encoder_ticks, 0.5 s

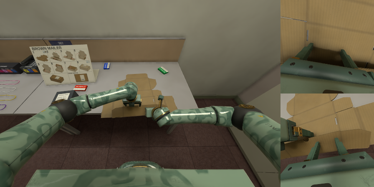R joints 61 32 -98 113 33 -84 118, 454 -70 792, 63 17 -76, 12 -99 -12, 49. L joints 62 16 -80 82 74 -95 95, 503 52 766, 19 0 -98, 1 -100 0, 90. Torso joints 314. Base. Head 0 52. Camera 146 -1 1343, 62 0 -78, 0 -100 0
2744,2412,938,3335,2427,1097,3393,49,2752,2228,1135,2977,2894,966,3132,90,314,0,0,2048,2047,2635

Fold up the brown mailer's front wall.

2726,2444,950,3470,2457,967,3450,50,2743,2227,1131,2961,2892,985,3098,90,312,0,0,2049,2048,2635
